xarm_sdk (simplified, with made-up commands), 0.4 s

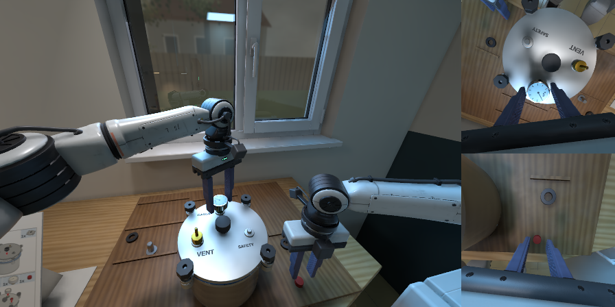R 393 -218 61, 0 0 -100, 0 -100 0, 38. L 520 -4 199, 0 1 -100, -62 78 0, 59. Base. Camera 162 -8 515, 91 -7 -41, -8 -100 0
right.set_servo_cartesian([392.6, -218.4, 60.8, 179.8, -0.1, 0.1])
right.set_gripper_position(250)
left.set_servo_cartesian([519.7, -4.3, 198.8, 179.8, 0.4, -141.5])
left.set_gripper_position(389)
base.move(0.0, 0.0, 0.0)

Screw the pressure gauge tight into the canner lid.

right.set_servo_cartesian([392.4, -218.3, 60.8, 179.8, -0.1, 0.1])
left.set_servo_cartesian([519.6, -4.5, 198.6, 179.8, 0.5, -91.5])
base.move(0.0, 0.1, 0.0)
